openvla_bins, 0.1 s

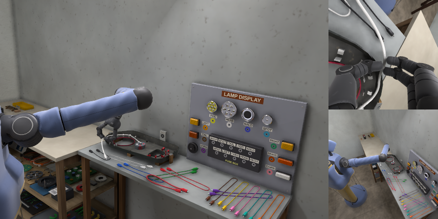R -416 201 2017, -52 84 17, -85 -52 -2, 2, tips 0 -12 159, 15 16 159, -15 10 161. Base. Camera 832, 4 -96 -28

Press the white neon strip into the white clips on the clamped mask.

129 128 128 128 126 129 0 128 128 128 128 128 128 128 128 128 128 128 128
